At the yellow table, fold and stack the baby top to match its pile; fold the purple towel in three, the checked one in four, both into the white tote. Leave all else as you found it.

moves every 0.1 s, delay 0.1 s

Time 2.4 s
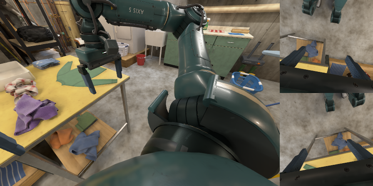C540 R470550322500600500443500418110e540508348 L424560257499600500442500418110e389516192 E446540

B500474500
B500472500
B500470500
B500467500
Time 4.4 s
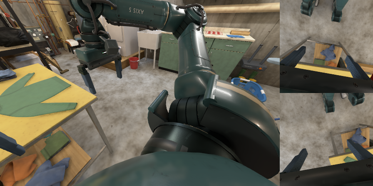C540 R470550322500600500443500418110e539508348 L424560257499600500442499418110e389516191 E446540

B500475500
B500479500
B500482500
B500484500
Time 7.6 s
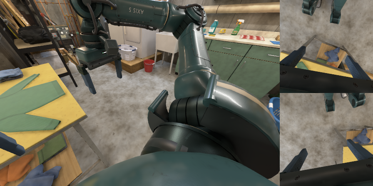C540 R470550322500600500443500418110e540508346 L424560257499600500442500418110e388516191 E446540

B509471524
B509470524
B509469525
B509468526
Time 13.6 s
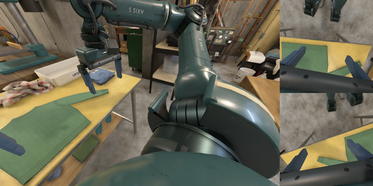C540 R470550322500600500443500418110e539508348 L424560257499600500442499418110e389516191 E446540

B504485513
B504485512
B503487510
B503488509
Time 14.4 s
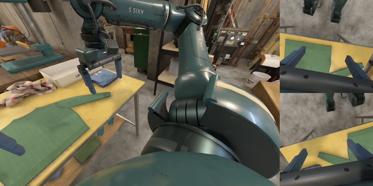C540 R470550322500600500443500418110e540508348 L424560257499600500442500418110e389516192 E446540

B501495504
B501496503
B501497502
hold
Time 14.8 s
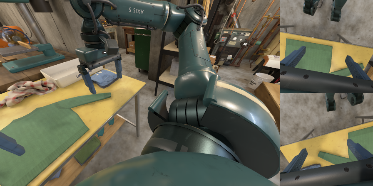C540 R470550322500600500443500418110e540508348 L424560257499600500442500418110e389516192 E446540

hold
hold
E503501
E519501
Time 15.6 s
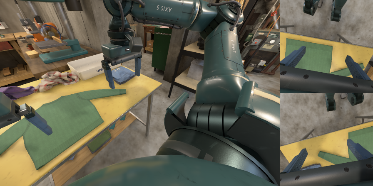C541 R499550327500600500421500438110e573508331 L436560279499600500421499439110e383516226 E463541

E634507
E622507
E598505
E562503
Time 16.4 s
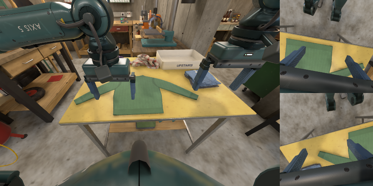C543 R558549308500600500400500498110e620507267 L479559307499600501400499499110e405515297 E500543

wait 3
R500497500 L500497500
R500492500e500492500 L500492500e500492500
R500485500e500484500 L500485500e500484500
R500479500e500479500 L500479500e500479500
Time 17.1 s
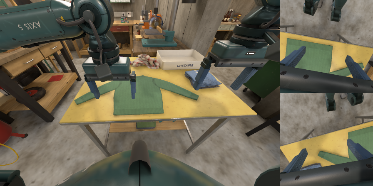C543 R558549308500600500400500498110e620507266 L479558307500600500400500499110e405515297 E500543

R500475500e499478500 L500475500e500478500
R500476500e499478500 L500476500e500478500
R500478500e500479500 L500479500e500479500
R500479500e500479500 L500479500e500479500
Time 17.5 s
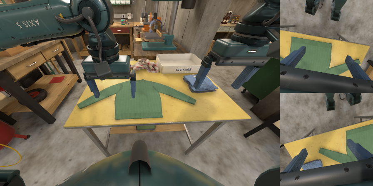C543 R558548308500600500400500498110e619506266 L479557307500600501400500499110e405515297 E500543

R500479500e500479500 L500479500e500479500
R500479500e500479500 L500479500e500479500
R500481500e500480500 L500481500e500480500
R500480500e500480500 L500480500e500480500
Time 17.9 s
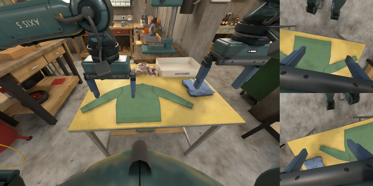C543 R558547308500600500400500498110e619505266 L479557307499600501400499499110e405513297 E500543

R500480500e500480500 L500480500e500480500
R500480500e500480500 L500480500e500480500
R500481500e500481500 L500481500e500481500
R500484501e500482500 L500484500e500482500
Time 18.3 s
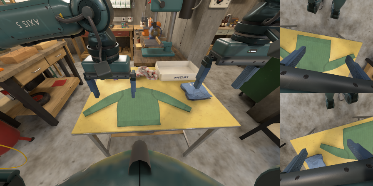C543 R558547308500600500400500498110e619506266 L479557307499600501400500499110e405515297 E500543

R500489501e501484500 L500489500e499485501
L500495500
hold
hold
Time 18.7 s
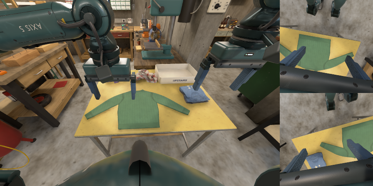C543 R558550308500600500400500498110e620507266 L479559307499600501400499499110e405516298 E500543

hold
R500499499
B502500500
B511500502
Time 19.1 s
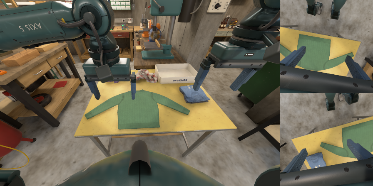C543 R558549308500600500400500498110e620507266 L479559307499600501400499499110e405515298 E500543

B526500505
B540500507
B548500508
B547500508
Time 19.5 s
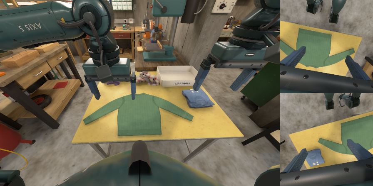C543 R558549308500600500400500498110e620507263 L479559307499600501400499499110e405515295 E500543

B538500507
B522500504
hold
hold
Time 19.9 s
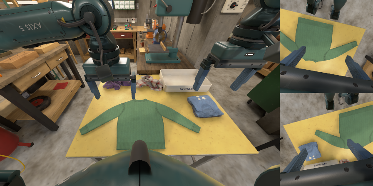C543 R558549307500600500400500498110e620507265 L479559307500600500400500499110e405515296 E500543

hold
hold
hold
hold
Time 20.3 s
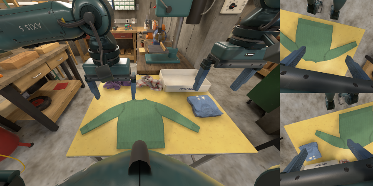C543 R558549308500600500400500498110e620507266 L479559307499600500400499499110e405515297 E500543

hold
E500506
E500524
E500542
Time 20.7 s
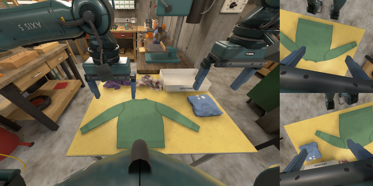C543 R558549308500600500400500498110e620507266 L479558308499600501400499499110e405515298 E500544

E500548
E500534
hold
hold
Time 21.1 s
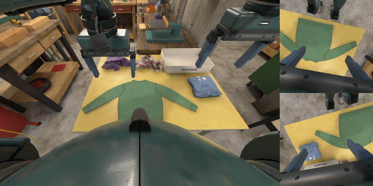C553 R558546310500600500400500498110e620503268 L479555310499600501400499499110e405512300 E500554

hold
hold
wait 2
R502503501500503500500 L494503501500498500500
R504506502500507500496 L486506501500494500496
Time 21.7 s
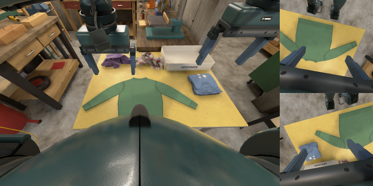C554 R558545310500600500400500499110e620503269 L479555310499600501400499499110e405511300 E500554

R506510503500511500500 L476511502500490500500
R508514504500515500495 L469514503500488500494
R509516505500517500500 L467515504500486500500
R509516505500517500497 L467515503500486500497
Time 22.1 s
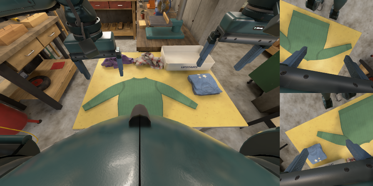C554 R561551312500600500402500521104e622506268 L466561311500600501402500480103e393517293 E500554

R510516504500517500500 L468515503500486500500
R509516504500517500497e504505496 L468514503500486500496e477509478
R508516504500517500500e503504497 L469514503499486500500
R508517504500517500500e503506498 L470514504500486501497
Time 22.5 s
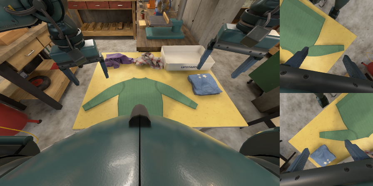C554 R565559314500600500411500546098e624509266 L452567313500600500408500460096e382522284 E500554

R508517504500516500500e503506498 L472514503500486501500
R508517504500517499495 L473513503500486500497
R508517503500517500500 L474513503500486500500
R507517503500517500497 L475513503500486500497
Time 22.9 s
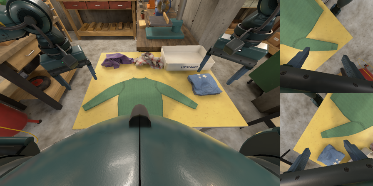C554 R568565315500600500424500564093e625511266 L441572314500600500417500444090e377525277 E500554

R507517503500517500500 L478512503500486500500
R507517503500517500497 L479512503500486500497
R506518502501517500500 L479512503500486501500
R506518502501517499500e503512500 L480512503500486501500
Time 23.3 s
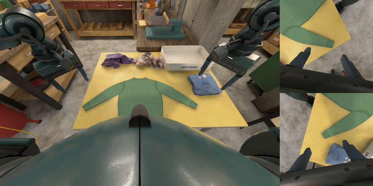C554 R572574317500600500446500584087e626516265 L430579315500600500434500425084e372530268 E500554

R506517502500516500500 L482512503500486500500
R505518502500517500495 L482512503500486500495
R505518501500517500500 L483511503500486500500
R505519500500517500497e503513500 L483511503500486500500
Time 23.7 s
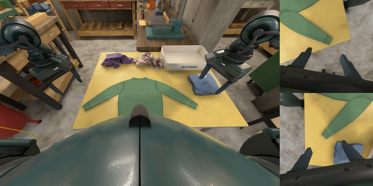C554 R574580318500600500466500594082e627519265 L423583317500600500448500414079e370532264 E500554

R504519500500517500500e503512500 L483511503500486501500
R504519500500517500497 L484511503500486501496
R504518500500516500500 L485511503500486500500
R504519500500516500500 L485510502500486500500
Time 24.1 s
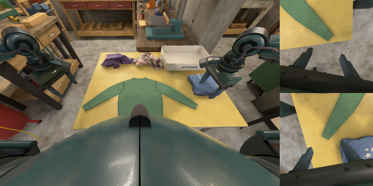C554 R576589318500600500491500600076e628523265 L416588318500600500468500405075e368533260 E500554

R503519500500517500500 L486510502500486500500
R503520500500517500495 L486510503500486500495
R503520499500517500500e502510499 L487510503500486500500
R503520500501517499497e501514501 L488510502500486500500
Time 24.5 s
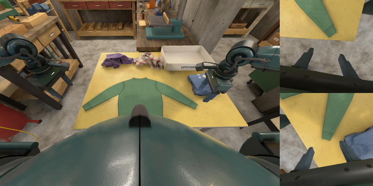C554 R577598318500600500517500599071e629526266 L410593319500600500489500401070e368535257 E500554

R503520500501517499500e501510501 L490509502500486500500
R503521500500517500500 L490509502500486501495
R502521500500517500500 L491509503500486501500
R502520500500516500496 L493509503500486500500
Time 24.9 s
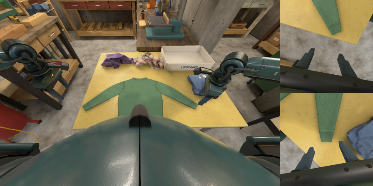C554 R578608318500600500545500589068e629531267 L405597320500600500513500401065e367536255 E500554

R501515499500512500500 L495506502500489500500
R501510499500508500500 L496504501501493500500
R500505500500504500500
hold
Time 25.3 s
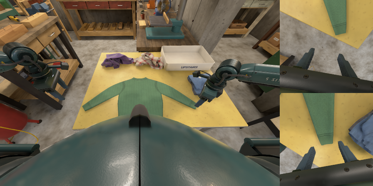C554 R579613318500600500556500583064e628532267 L403599321500600500525500403065e367536255 E500554

hold
hold
R500505500
R500512500
R501519500e499509504
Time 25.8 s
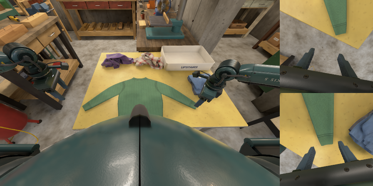C554 R579614318500600500557500582064e628532268 L403599321500600500525500403065e367536255 E500554

R501522500
R500521499
R500516500
R500512500
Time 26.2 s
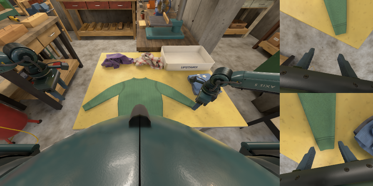C554 R579623318500600499557500582064e627536270 L403599321500600500525500403065e367536255 E500554

R500509500
R500505500
R500504500
hold
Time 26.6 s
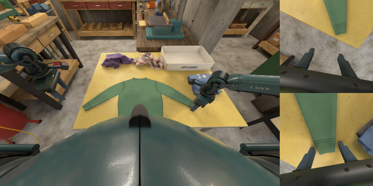C554 R579626318500600500557500582064e627537272 L403599321500600500525500403065e367536255 E500554

hold
R500502500500500500492
R500501500500500500483
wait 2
R500501500500500500497
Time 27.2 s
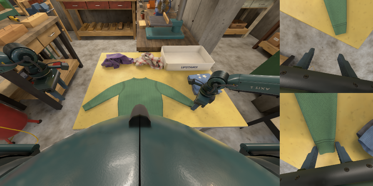C554 R579626318500600500557500582047e627537271 L403599321500600500525500403065e367536255 E500554

hold
hold
R501501500500500500490
R501501500500500500490
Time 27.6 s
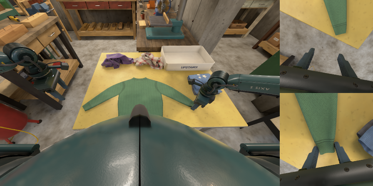C554 R579626318500600500557500582045e627537271 L403599321500600500525500403065e367536255 E500554

hold
hold
R500501500500500500490
R500501500500500500490
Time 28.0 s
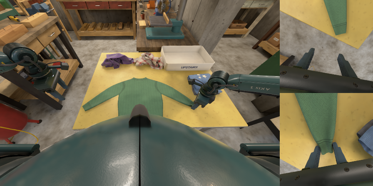C554 R579626318500600500556500583031e627537271 L403599321500600500525500403065e367536255 E500554

hold
R500501500500500500503
R500501500500500500490
R500501499500500500490
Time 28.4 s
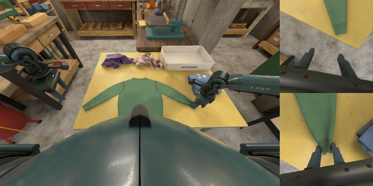C554 R579626318500600500556500583028e627537271 L403599321500600500525500403065e367536255 E500554

hold
hold
R500501500500500500491
R500501500500500500491
R501501501500500499492
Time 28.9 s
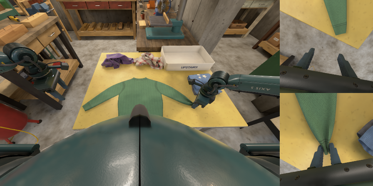C554 R578626318500600500556500583012e627537271 L403599321500600500525500403065e367536255 E500554

R501501501500500499495
hold
hold
hold
hold
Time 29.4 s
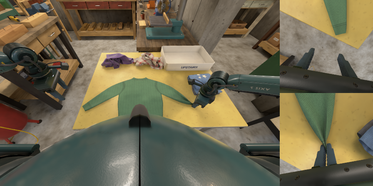C554 R578626318500600500556500583005e627537271 L403599321500600500525500403065e367536255 E500554

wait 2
R499495501500501500500
R497487502500503500500
R492477502500504500500
R488470501500505500500
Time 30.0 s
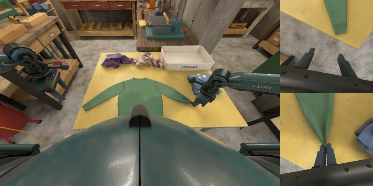C554 R577622318500600500559500581005e627536271 L403599321500600500525500403065e367536255 E500554

R485468501500507500500
R483469501500508500500
R480469501500509500500e495486509
R477470500500510500500
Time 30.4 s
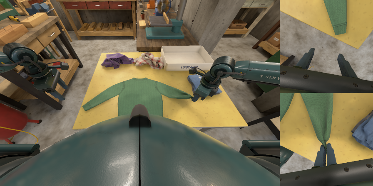C554 R571608318500600500567500574005e627533271 L403599321500600500525500403065e367536255 E500554

R474472500500511500500
R473474500500511501500
R472477500499511501500
R471480500499511500500
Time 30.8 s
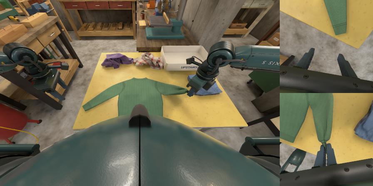C554 R560596318500600500578500563005e623527277 L403599321500600500525500403065e367536255 E500554

R470483500500512500500
R469485500500513500500e482486520
R467486499500514500500e479484521
R465487499500514500500
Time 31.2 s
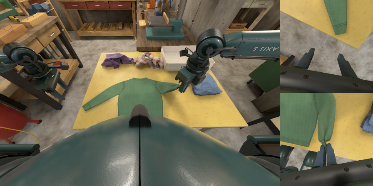C554 R544588317501600500590499544005e613520289 L403599321500600500525500403065e367536255 E500554

R464489499500514501500
R464491499500514501500
R465494499500514500500
R463496499500514500500
